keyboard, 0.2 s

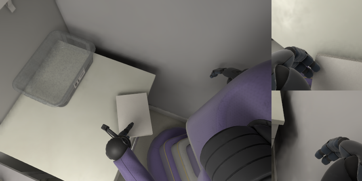R 388 731 333, -5 99 -14, -39 11 92, 83, tips 17 -11 104, 26 92 107, 7 92 107. L -13 803 140, 43 57 70, 30 -82 48, 66, tips 17 1 105, 26 -81 107, 7 -81 107. Camera 1793, 2 92 38, 100 -2 0

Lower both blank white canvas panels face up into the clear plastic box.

L> d15 r1 s6 i3 q8 l1 x1
